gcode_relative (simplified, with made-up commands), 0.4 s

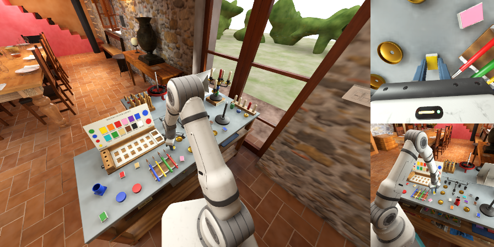R 539 150 22, 0 0 -100, -95 32 -1, 25. Base. Camera 6 138 745, 72 -11 -68, -15 -99 0

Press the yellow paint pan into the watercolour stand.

G91 G1 X0.4 Y7.1 Z26.9 A0.0 B0.1 C-2.0 S0.0
